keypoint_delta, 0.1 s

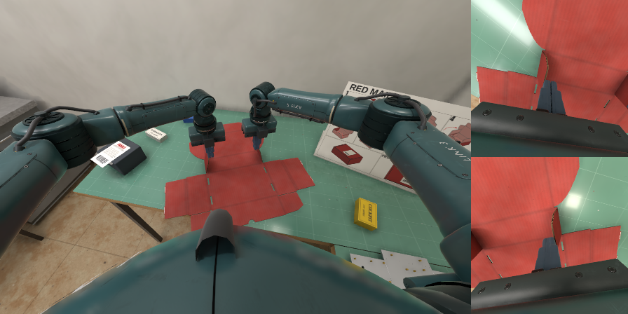R 80 464 465, 0 100 0, 97 0 26, 0. L -92 464 424, 0 100 1, 97 0 25, 0. Base. Head -5 49. Camera 551, 0 75 66, 100 0 0

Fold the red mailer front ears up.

R524497465496500499505500501 L496496459505500501495500499 B500500500 E500500
